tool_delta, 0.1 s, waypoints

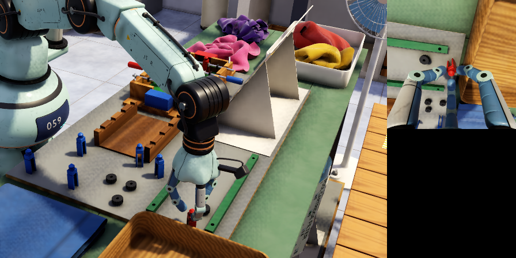R 39 642 750, -1 100 0, -72 0 -69, 24, tips 0 -20 147, 17 10 147, -17 10 147. Base. Camera 726, 3 52 85, 100 -6 0

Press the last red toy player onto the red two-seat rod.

R500500506500501499501t500500500i500500500m500500500 B500500500
